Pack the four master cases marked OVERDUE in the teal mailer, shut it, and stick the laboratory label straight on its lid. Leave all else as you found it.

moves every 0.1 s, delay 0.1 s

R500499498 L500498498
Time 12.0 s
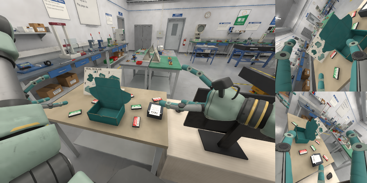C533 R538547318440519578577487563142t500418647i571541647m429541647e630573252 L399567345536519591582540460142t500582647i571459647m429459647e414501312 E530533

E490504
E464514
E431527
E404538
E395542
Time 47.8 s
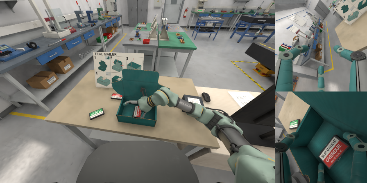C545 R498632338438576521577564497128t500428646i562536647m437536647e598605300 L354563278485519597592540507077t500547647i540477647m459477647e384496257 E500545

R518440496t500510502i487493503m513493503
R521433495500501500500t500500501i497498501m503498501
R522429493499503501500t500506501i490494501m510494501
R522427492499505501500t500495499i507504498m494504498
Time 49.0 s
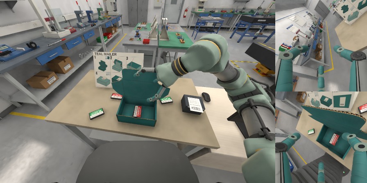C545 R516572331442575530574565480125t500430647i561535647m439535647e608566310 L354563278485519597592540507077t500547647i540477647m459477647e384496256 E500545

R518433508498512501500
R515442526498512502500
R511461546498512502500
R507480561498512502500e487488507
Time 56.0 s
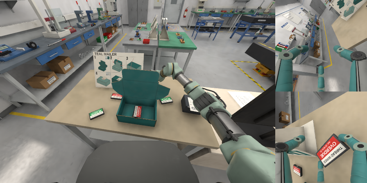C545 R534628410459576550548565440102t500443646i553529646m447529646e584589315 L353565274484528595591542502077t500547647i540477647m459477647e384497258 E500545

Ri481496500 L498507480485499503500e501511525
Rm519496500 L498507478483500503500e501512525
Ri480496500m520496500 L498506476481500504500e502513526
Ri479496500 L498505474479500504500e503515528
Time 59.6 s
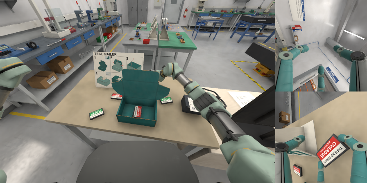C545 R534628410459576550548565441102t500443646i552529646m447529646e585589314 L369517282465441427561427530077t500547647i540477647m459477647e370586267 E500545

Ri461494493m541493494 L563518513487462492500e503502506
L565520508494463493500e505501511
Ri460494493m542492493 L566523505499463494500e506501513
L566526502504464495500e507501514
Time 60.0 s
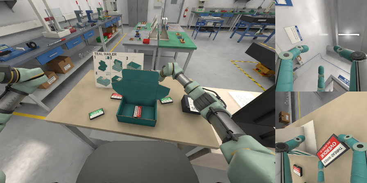C545 R534628410459576550548565440102t500443646i552529646m447529646e584589314 L388522287488432428537429560077t500547647i540477647m459477647e370586267 E500545

Ri459494493m543492493 L565529501508466495500e507501514
L563531499512468495500e508500516
Rm544492492 L561535499515470495500e508500516
Ri458494492 L559538498519471496500e507498516
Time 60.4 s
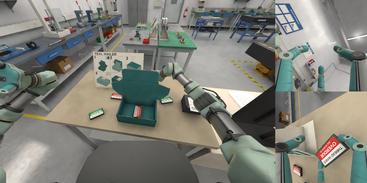C545 R534628410460576550548565440102t500443646i552529646m447529646e584589314 L408532287510437423511424564077t500547647i540477647m459477647e372586271 E500545

Rm545492492 L557542498522472497500e507497515
L554546498526474499500e506495514
Ri457494492 L549548500529477502500e505493513
Rm546492491 L543550502531479506500e503490512
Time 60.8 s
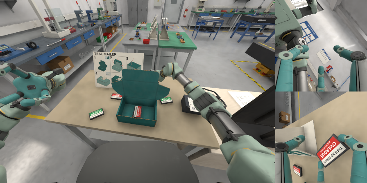C545 R534628410460576550548565440102t500443646i552529646m447529646e584589314 L426545287532454417492411546077t500547647i540477647m459477647e373586275 E500545

L537550506531481510500e502488511
Ri456494492m547492491 L529548511531482514500e500486509
L521546517530483518500e499485507
L514542523529483521500e497483504
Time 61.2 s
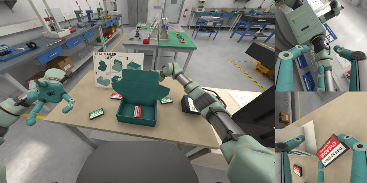C545 R534628410459576550548565440102t500443646i552529646m447529646e584589314 L437562289552486416495401514078t500547647i540477647m459477647e374582277 E500545

L506539529527482524500
Ri455493491 L499534533525480525500
L493529537523479526500
L487523539520478526500
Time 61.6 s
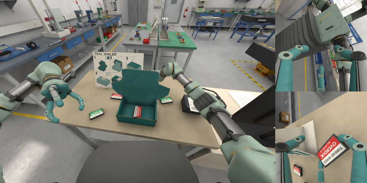C545 R534628410459576550548565440102t500443646i552529646m447529646e584589314 L439575298566522428519403488078t500547647i540477647m459477647e372577278 E500545

Ri454494491m547493491 L482517541518477525500
L478512541516477523500
L476508540515477521500
Ri453493491 L475504537513478519500
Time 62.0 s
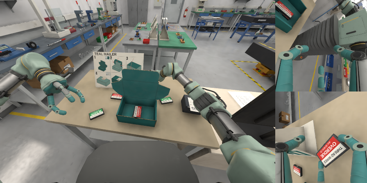C545 R534628410459576550548565441102t500443646i552529646m447530646e585589314 L434582312570551451547415478078t500547647i540477647m459477647e370571276 E500545

L474501534512479517500
Ri453494491 L475498530510481515500
L476496526509483512500
L479495522507485510500
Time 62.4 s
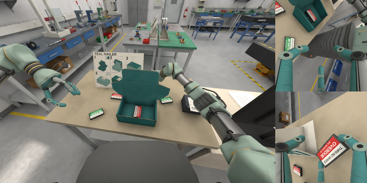C545 R534628410459576550548565440102t500443646i552529646m447530646e585589314 L426584323568568473566427481078t500547647i540477647m459477647e369566275 E500545

L482495517506487508500
Rm548493491 L486496513505490506500
L490496508504493505500
L495497505
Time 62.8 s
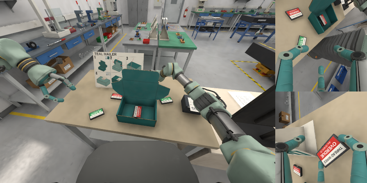C545 R534628410459576550548565440102t500443646i552529646m448530646e585589314 L420583329565575486574434486078t500547647i540477647m459477647e368564273 E500545

hold
L500499500
L501499499500499500500
hold
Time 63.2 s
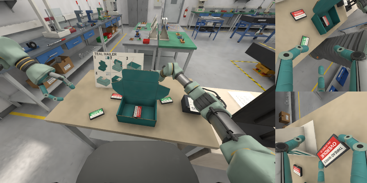C545 R534628410459576550548565440102t500443646i552529646m448530646e585589314 L419583331563577489576436487078t500547647i540477647m459477647e367563273 E500545

Ri452494490
hold
R501493498 L504499503
R500481498 L510500513
R499464497i452494490 L517501527
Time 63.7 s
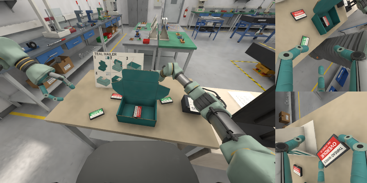C545 R534628410459576550548565440102t500443646i552530646m447530646e585589314 L419583331564576489576436488078t500547647i540477647m459477647e367563273 E500545

R498445495 L525503542
R496433492 L531505553
R493425488500499500500 L536508558
R491424483500497499500e505462508 L539511559
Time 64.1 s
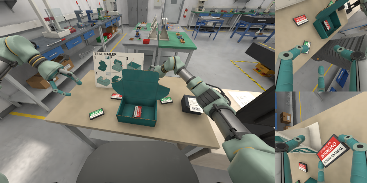C545 R533615409460576551548565441102t500443646i552530646m447530646e587583316 L425584341564576489575435488078t500547647i540477647m459477647e373564283 E500545

R489424478500493499500 L541515556
R488425473501491499500 L543521553
R487427469501489499500 L544527548
R486430464502488499500 L546534543e553515540
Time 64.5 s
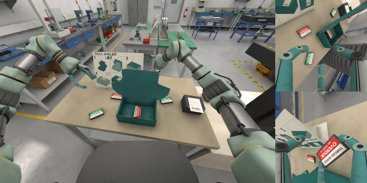C545 R530593403458576549551565443102t500443646i552530646m447530646e590571317 L436588359564576489575435488078t500547647i540477647m459477647e386564299 E500545

R485433460502488499500 L546540537e551518534
R484437455502488499500 L546547530e548523528
R484440450502488499500m548493491 L543552522e543526521
R484445445501488499500 L540557515
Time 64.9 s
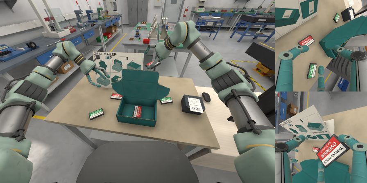C545 R525572392453576545558565451102t500443646i552530646m447530646e593560317 L449600372564576489575435488078t500547647i540477647m459477647e401568309 E500545

R483450440501488499500 L535561509
R483457436501488499500 L528560504501500500500
R483465432501488499500e507485496 L519555501
R483474429502488499500i453493491e507491496 L512541499
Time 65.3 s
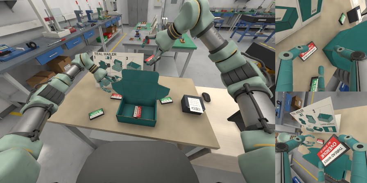C545 R520557375449576541564565460102t500443646i552530646m447530646e596552316 L461618376563576489575436488078t500547647i540477647m459477647e410578313 E500545

R483485426502488499500e506499497 L506525498
R484498426502488499500
R485514428501488499500 L501503498
R485532435501488499500
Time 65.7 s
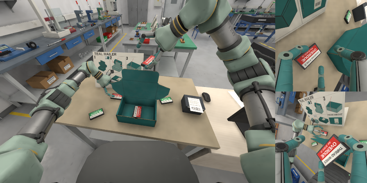C545 R514551354445575536569565470102t500443646i552530646m447531646e599550314 L463629376564576489575435487078t500547647i540477647m459477647e414583313 E500545

R486547446501488499500
R487559459501488499500
R489568472501488499500
R489572482501488499500
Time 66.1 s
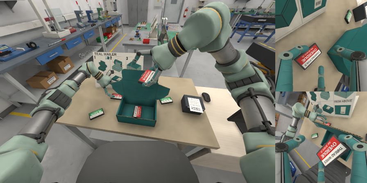C545 R510563337442575531573565480102t500443646i552530646m447531646e601558314 L463629377564576489575436487078t500547647i540477647m459477647e414583313 E500545

R490574492502488499500e504558488
R490575499502489499500e502557486
R490575506502490499500m547492491e499555485
R489575510501492499500e497553484
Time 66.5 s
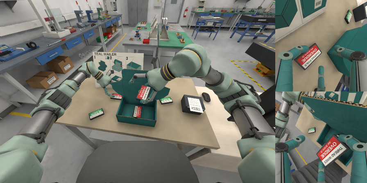C545 R506585333439576524576564490102t500443646i552530646m447531646e602575311 L463629377563577489575436487078t500547647i540477647m459477647e414583313 E500545

R488575512501494499500
R487571511
R486564508
R486555504
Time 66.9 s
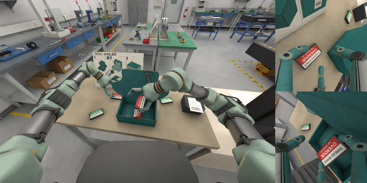C545 R503608336438576520577564496102t500443646i552530646m447531646e601590306 L463629377563577489575436487078t500547647i540477647m459477647e414583313 E500545

R487546502
R489537500
R491529500
R494520499
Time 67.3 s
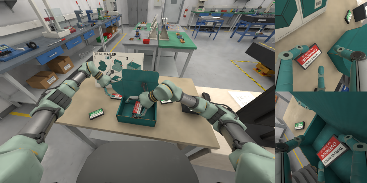C545 R499624338438576520577564497102t500443646i552530646m447531646e598600303 L463629377563577489575436487078t500547647i540477647m459477647e414583313 E500545

R497511500
R499505499
hold
Rm547491491
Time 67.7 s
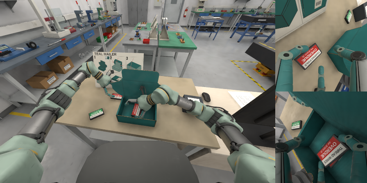C545 R497629338438576520577564497102t500443646i552530646m447531646e597603301 L463629377564576489575436487078t500547647i540477647m459477647e414583313 E500545

Ri453492491
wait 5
Rt500490500i460498496m540496496
Rt500484500i467503501m533502501
Rt500482500i470504502m530503503
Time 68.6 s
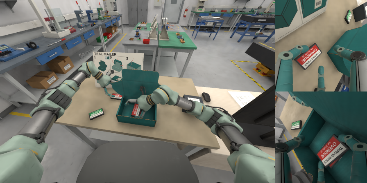C545 R497629338438576520577564497104t500441646i552531647m447531646e597603301 L463629377564576489575436487078t500547647i540477647m459477647e414583313 E500545

Rt500489500i472502503m528503503 L501498498
Rt500494500i473502501m525502502
Ri477498502m523503501 L501498498
Rt500499500i479497501m521503501
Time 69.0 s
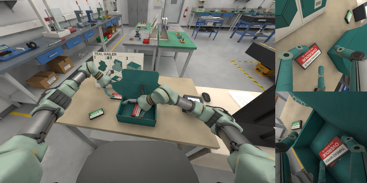C545 R497629338438576520577564497122t500424647i553541650m447536650e597603301 L463629377564576489575436487078t500547647i540477647m459477647e414583313 E500545

Rt500501500i482495501m519503500
Ri484495501m516504500
Ri486495501m514504500
Ri488495500m512504499
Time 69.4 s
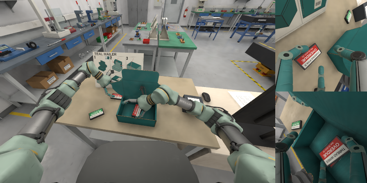C545 R497629338438576520577564497123t500424647i553541650m447539650e597603301 L464629377564576489575436487078t500547647i540477647m459477647e414583313 E500545

Ri490496500m509503499
Ri493497500m507502499
Ri495498500m505500500
Ri498499500m503500500
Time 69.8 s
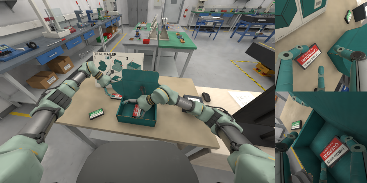C545 R497629338438576520577564497124t500424647i553538649m446542649e597603301 L464629377564576489575436487078t500547647i540477647m459477647e414583313 E500545

Ri498501500m502499500
Ri501502499m500499499
Ri502502499m499498499
Rt500497500i507504499m493500500
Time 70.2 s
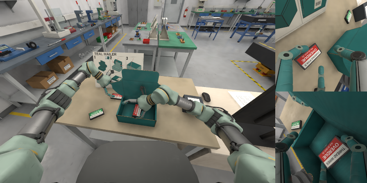C545 R497629338438576520577564497125t500424647i555539649m445542648e597603301 L463629377564576489575436487078t500547647i540477647m459477647e414583313 E500545

Ri508503499m491501500
Ri511500499m489498499
Ri508498499m493498499
Rm495498499
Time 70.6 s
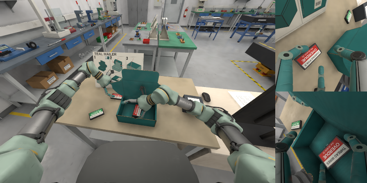C545 R497629338438576520577564497137t500421647i563542648m436542648e597603301 L463629377564576489575436487078t500547647i540477647m459477647e414583313 E500545

Ri505498499
hold
Ri506498498
hold
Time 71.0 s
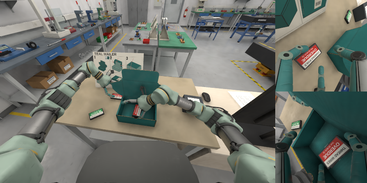C545 R497629338438576520577564496139t500421647i565540648m433540647e597603301 L463629377564576489575436487078t500547647i540477647m459477647e414583313 E500545

Ri507499498m498500499
Ri507500498
Ri508500498m497500499
Ri508500498
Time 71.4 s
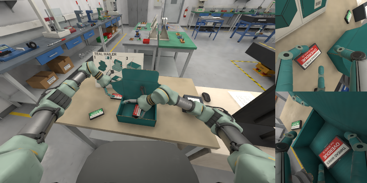C545 R497629338438576520577564496139t500421647i566539647m433539647e597603301 L463629377564576489575436487078t500547647i540477647m459477647e414583313 E500545

hold
Ri508500497m496500499
Rt500506500i500498499m502497500 L500501498
Ri498498499m503497500 L500507498
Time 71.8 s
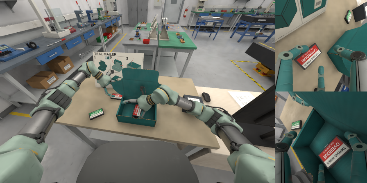C545 R497629338438576520577564497140t500421647i567539647m433540647e597603301 L464629377564576489575436487078t500547647i540477647m459477647e414583313 E500545

Ri497498500 L501515497
Rt500501500i499500500m501500500 L501522497
Rt500508502i487493503m513493503 L501526497
Rt500498500i499500500m500500499 L501526498
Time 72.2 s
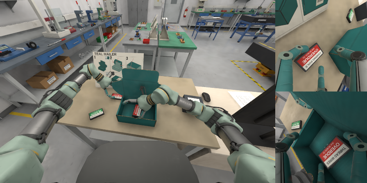C545 R497629338438576520577564497131t500427647i564537647m436537647e597603301 L464634376564576489575436487078t500547647i540477647m459477647e414585313 E500545

Rt500503501i494496501m506497501 L501522498
Rt500513501i483490501m517490501
Rt500500499i501501499m499500499 L501506498
Ri507504498m494504498
